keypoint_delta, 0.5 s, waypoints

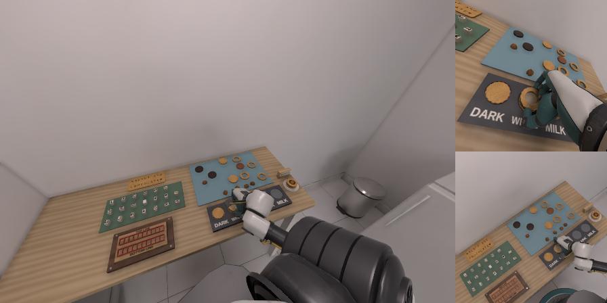R 32 636 364, -24 97 -4, -17 0 98, 31, tips 16 15 108, 16 78 108, 6 44 66, -10 41 59, -21 40 54. Base. Camera 661, 0 65 76, 100 0 0

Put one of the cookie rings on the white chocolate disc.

R501499500501501495500501504t499497504i499503505m500500500r500500500l501500502 B499500500
